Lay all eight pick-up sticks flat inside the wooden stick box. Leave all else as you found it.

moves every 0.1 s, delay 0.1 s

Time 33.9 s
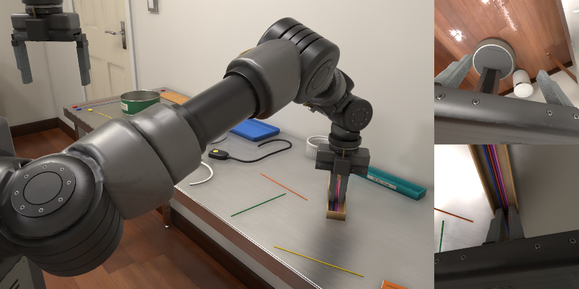C524 R572617443500600500596500472009e532525393 L423545434500600500599500490110e367476390

R497478500500501500500
R492471499500503500500
R477475497500509500500
R459486494500516500500
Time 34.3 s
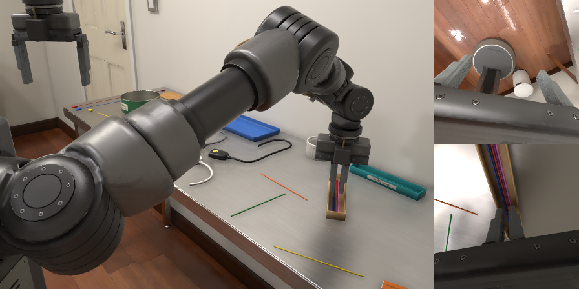C524 R571609443500600500595500470009e530520391 L423545434500600500599500490110e367476390

R444495493500521500500
R437498492499524500500
R435499492499525501500e505490485
R434500492500525501500
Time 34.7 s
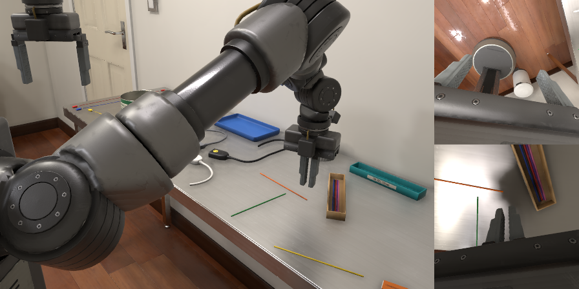C524 R551605441500600500584500445009e531510384 L423545434500600500599500490110e367476390

R442505493500522500500
R452511494500518500500
R469512496499512501500
R486510499
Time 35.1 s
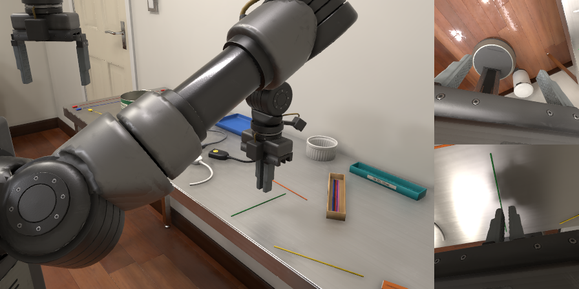C524 R527607438501600500562500422009e532508381 L423545434500600500599500490110e367476390

R497506500500502501500
hold
hold
hold
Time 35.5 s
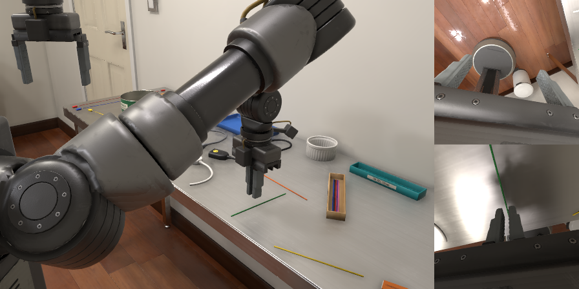C524 R523610437500600500558500419009e532510382 L423545434500600500599500490110e367476390

hold
R499507500500500500511
R499515500
R499519500
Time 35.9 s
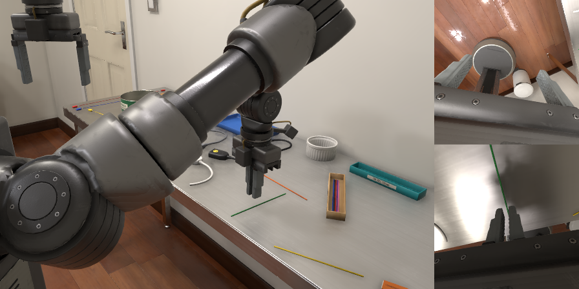C524 R523611437500600500558500419013e532510383 L423545434500600500599500490110e367476390

R500517501
R500512500
R500507500
hold
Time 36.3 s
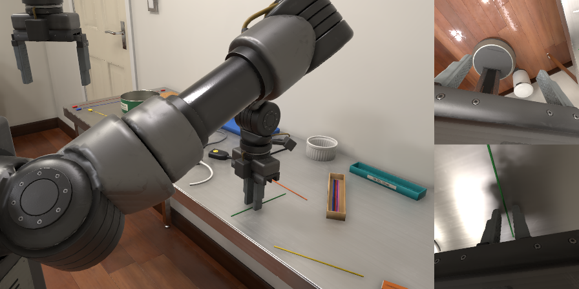C524 R523618437500600500558500419020e533514385 L423545434500600500599500490110e367476390

hold
hold
R500500500500500500480
hold
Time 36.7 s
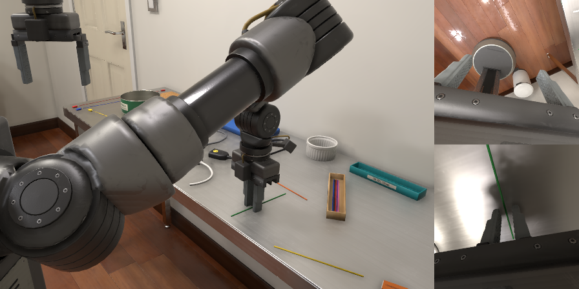C524 R523618437500600500558500419020e533515385 L423545434500600500599500490110e367476390

hold
hold
R499497500
R500492500
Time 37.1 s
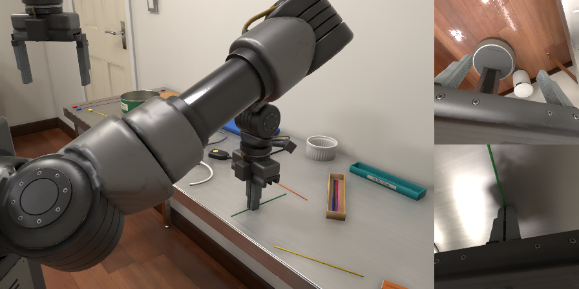C524 R523618437500600500558500419001e533514385 L423545434500600500599500490110e367476390

R506482500500497500500
R516472502500493500500
R531470504500488500500
R546477505500483500500
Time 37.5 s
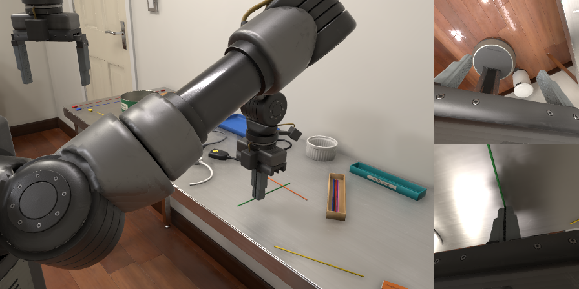C524 R527610438499600500564501423001e532511383 L423545434500600500599500490110e367476390

R556487506500479500500
R560495507500477500500
R560500507500477499500
R559501507500478499500
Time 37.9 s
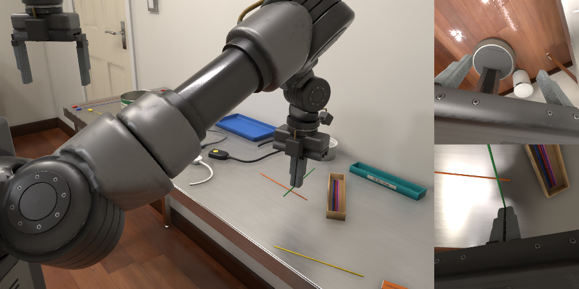C524 R551605441498600500584501445001e531510383 L423545434500600500599500490110e367476390

R553505506500480499500
R543510504501483499500
R529512503501489499500
R514510501500495499500
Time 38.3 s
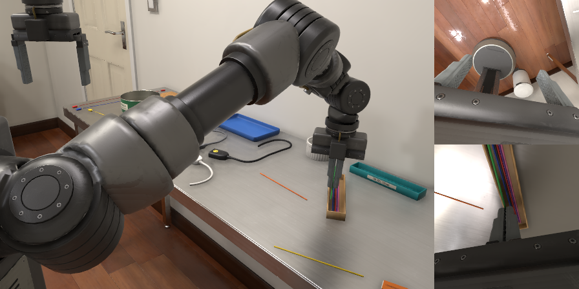C524 R571608443499600500595501469001e530518390 L423545434500600500599500490110e367476390

R503506500
R499502500
hold
hold
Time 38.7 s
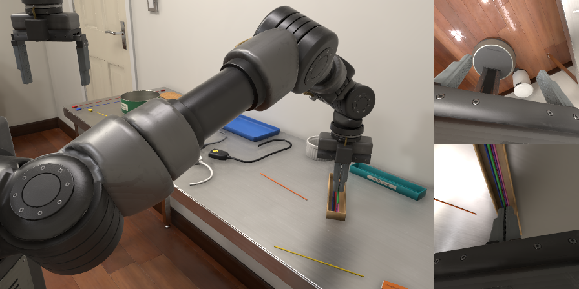C524 R573610443500600499596500472001e531521392 L423545434500600500599500490110e367476390

R500501500
R500501500
R499506501
R499511501
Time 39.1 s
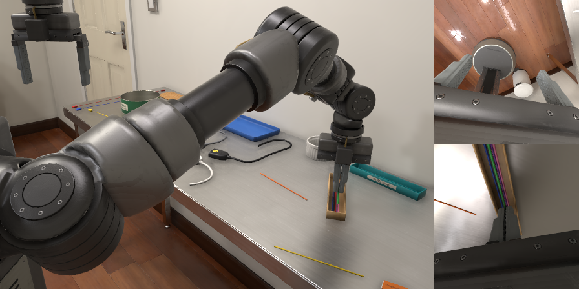C524 R573610443500600499596500472001e531521392 L423545434500600500599500490110e367476390

R500514500
R500513500
R499510500
R499505500
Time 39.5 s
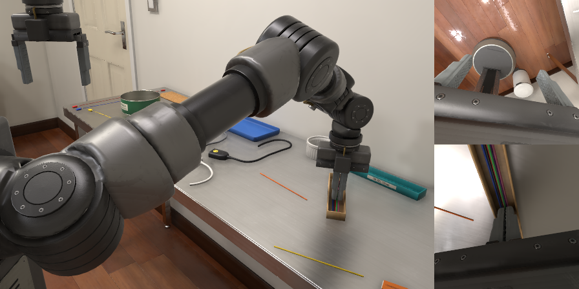C524 R573616443500600499596500471001e531524393 L423545434500600500599500490110e367476390

hold
hold
R500500500
hold
hold
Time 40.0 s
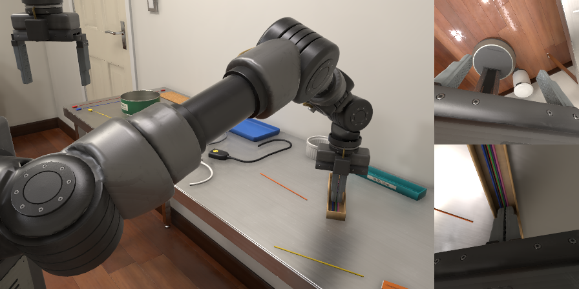C524 R573617443500600499596500471001e532525393 L423545434500600500599500490110e367476390

R500500500500500500510
R500500500500500500508
hold
hold
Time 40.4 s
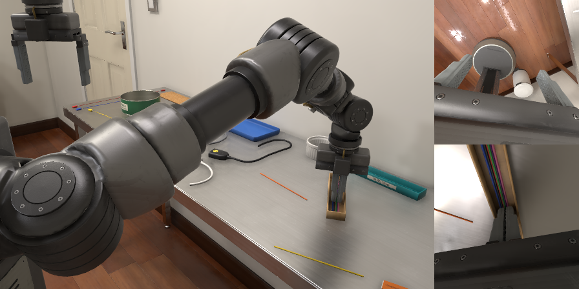C524 R573617443500600499596500471005e532525393 L423545434500600500599500490110e367476390

R500497500
R500492500
R499483500500499500500
R497475501500497500500
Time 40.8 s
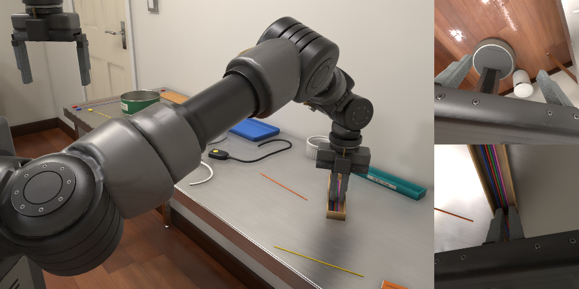C524 R573616443500600499596500471009e531525393 L423545434500600500599500490110e367476390

R491476504500491500500
R483485508500482500500
R475494513500473500500
R470498516500467500500
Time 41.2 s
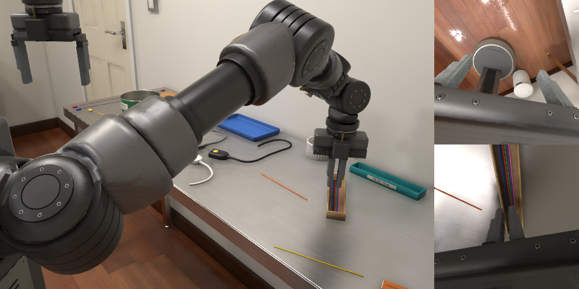C524 R569607445500600500599500485009e528518393 L423545434500600500599500490110e367476390

R467500517500464501500e486492508
R466500517500463501500e488495508
R470503515500467500500e491499508
R476506512500474500500e495503507
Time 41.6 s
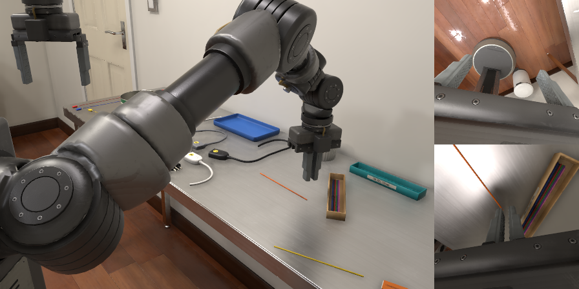C524 R556607452500600500594501534009e523514396 L423545434500600500599500490110e367476390

R484508508500483500500e499506505
R492506504500492501500
R498504501
hold
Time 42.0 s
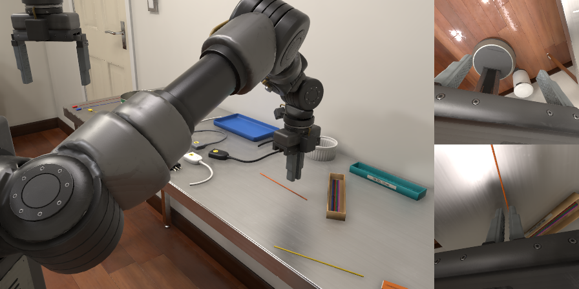C524 R549610455500600499581501558009e521516398 L423545434500600500599500490110e367476390

R500500500500500500500
hold
hold
R500507500500500500511
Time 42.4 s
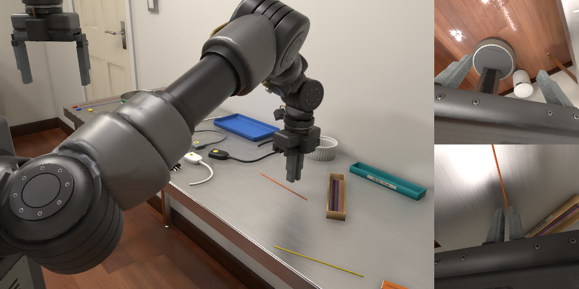C524 R549610456499600499581501559009e521516398 L423545434500600500599500490110e367476390

R499515500
R499519500
R500517500
R500512500
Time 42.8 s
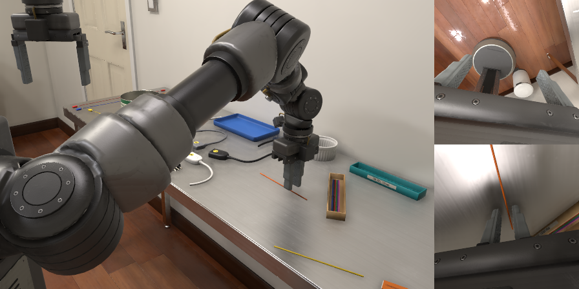C524 R549616456499600499581501559020e522519399 L423545434500600500599500490110e367476390

R500507499
hold
R500501500
hold
hold
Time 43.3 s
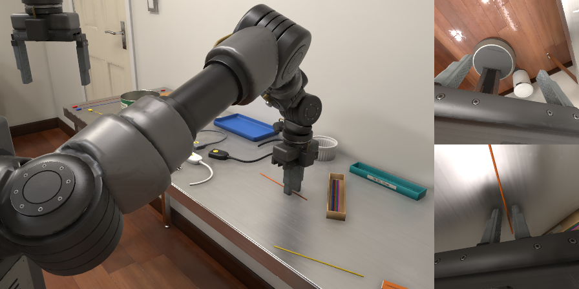C524 R549618456499600499581501559020e523521400 L423545434500600500599500490110e367476390

R500500500500500500480
hold
hold
hold
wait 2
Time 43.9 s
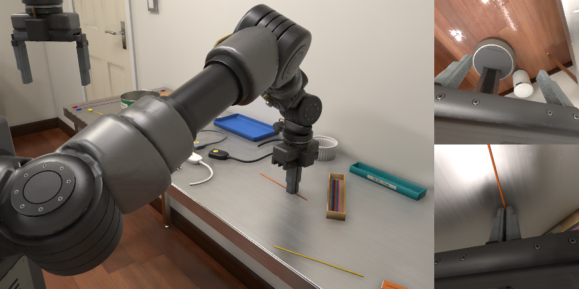C524 R549618456499600499581501559002e523521400 L423545434500600500599500490110e367476390

R500497500
R500491500
R504481497500505500500
R511471492500514500500
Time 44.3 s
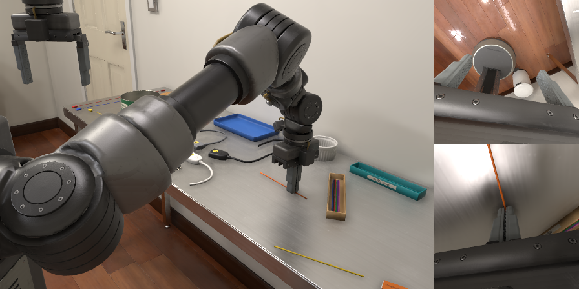C524 R549617456499600499581501559001e523520400 L423545434500600500599500490110e367476390

R520472485500523499500
R528482480500532500500
R533493477500537500500
R535499476499539500500
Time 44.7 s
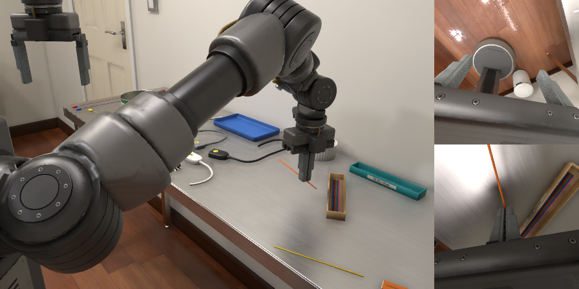C524 R556607450499600500595500531001e526516394 L423545434500600500599500490110e367476390

R531503478499535499500
R525506481500529499500
R517507487500520499500
R509506494500511500500
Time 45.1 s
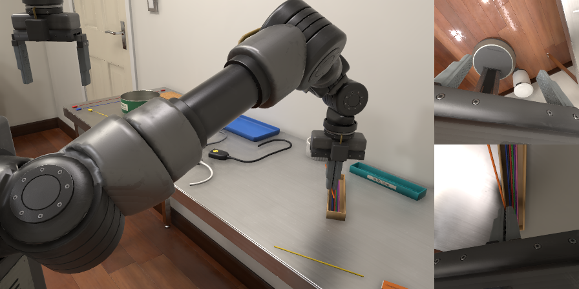C524 R569608441500600500598500482001e533519388 L423545434500600500599500490110e367476390

R503504499
R500502500
hold
hold
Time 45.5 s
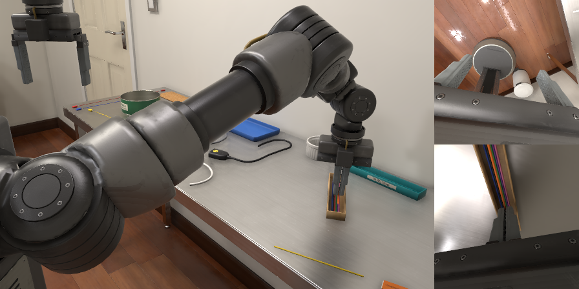C524 R572610440500600500596500472001e534521388 L423545434500600500599500490110e367476390

hold
R499506500
R499512501
R499514501
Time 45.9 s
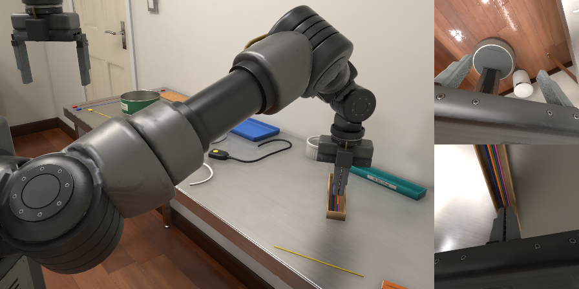C524 R572611440500600500596500472001e534522388 L423545434500600500599500490110e367476390

R500513500
R500510500
R500505500
R500502500
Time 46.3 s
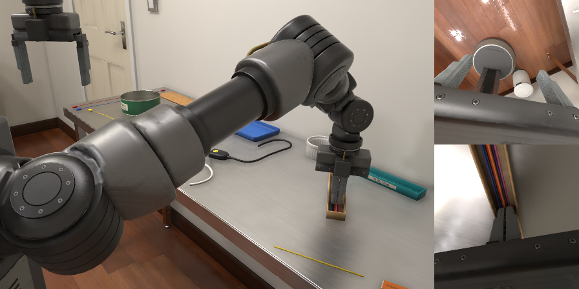C524 R571616440500600500596500472001e535525388 L423545434500600500599500490110e367476390

hold
hold
hold
R500500500500501500510
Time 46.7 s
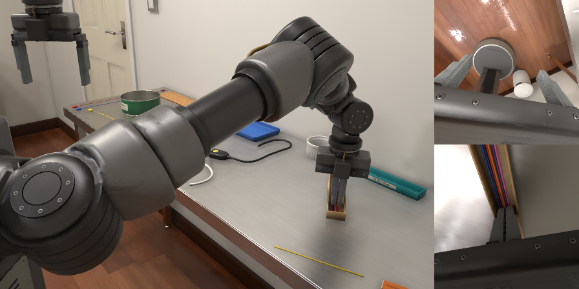C524 R571617440500600500596500472001e535525388 L423545434500600500599500490110e367476390

R500500500500501500508
hold
hold
R499497499
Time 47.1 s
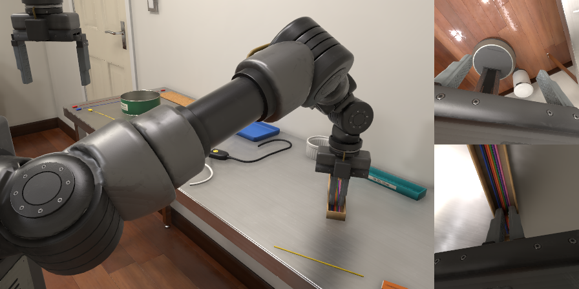C524 R572617440500600500596500471009e535525388 L423545434500600500599500490110e367476390

R499491499
R499483499500498500500
R498473496500496500500e498486494
R495471487500490500500
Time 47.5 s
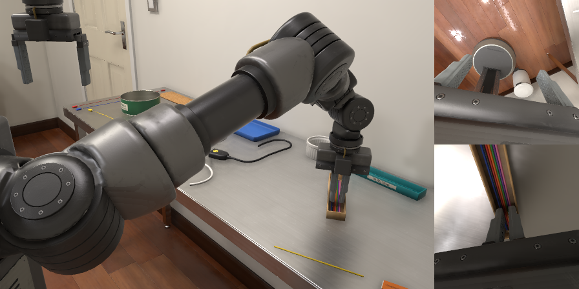C524 R571613439500600500596500472009e535523388 L423545434500600500599500490110e367476390

R490480472500479500500
R486490458500469500500
R483497451500463500500
R482499449499461500500
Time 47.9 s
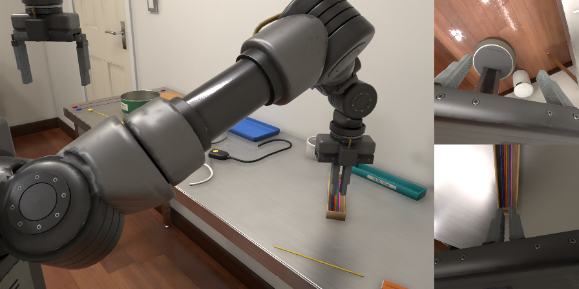C524 R568605429500600500600500499009e538513375 L423545434500600500599500490110e367476390

R481500448499460500500
R481500448499460501500
R481500448499460501500
R482502451499463501500
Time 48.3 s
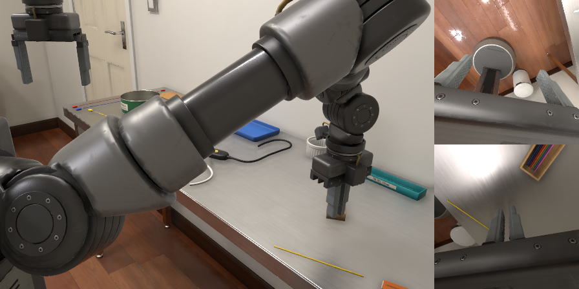C524 R560605408500600500585500553009e542505354 L423545434500600500599500490110e367476390

R485508458500468500500e504497463
R489512469500477500500e505503474
R494511483499487500500
R498508494
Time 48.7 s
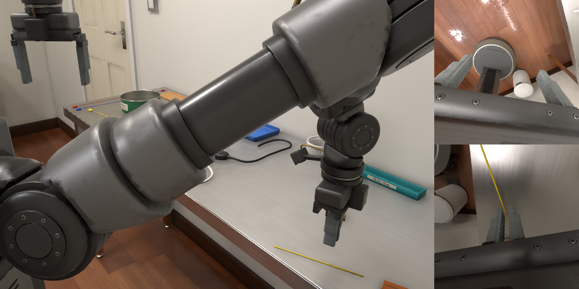C524 R554608391500600501552499585009e543503339 L423545434500600500599500490110e367476390

R500504499
hold
hold
R500507499500500500511
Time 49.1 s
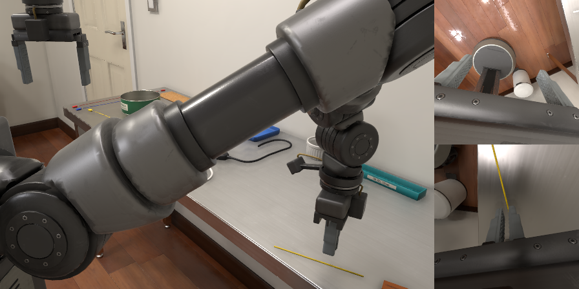C524 R554610389500600500549500587009e544504339 L423545434500600500599500490110e367476390

R500515500
R500518500
R500517500
R499512500
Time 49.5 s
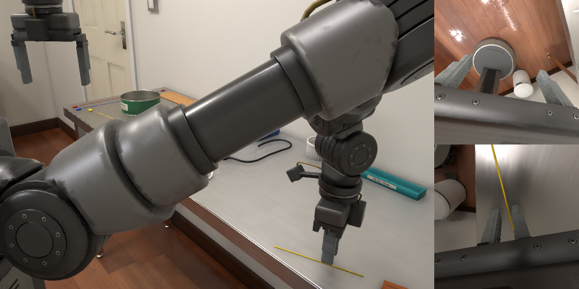C524 R554615389500600499549501587020e546507340 L423545434500600500599500490110e367476390

R499507500
hold
R500501500
hold
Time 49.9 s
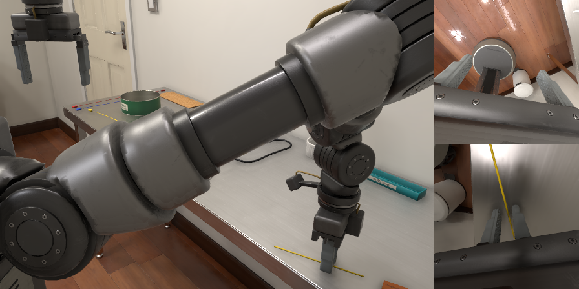C524 R554618389500600500549500587020e547509341 L423545434500600500599500490110e367476390

hold
R500500500500500500480
hold
hold
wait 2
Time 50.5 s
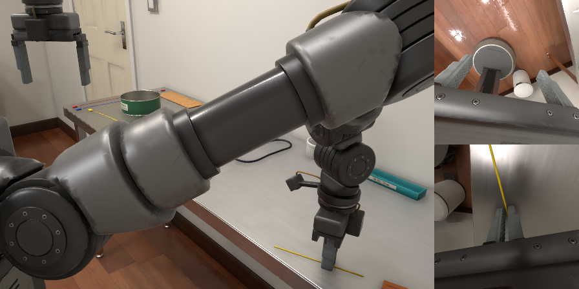C524 R554619389500600500549500587002e547509341 L423545434500600500599500490110e367476390

hold
R499499500
R499494500
R500487502500502500500
R504476510500508500500
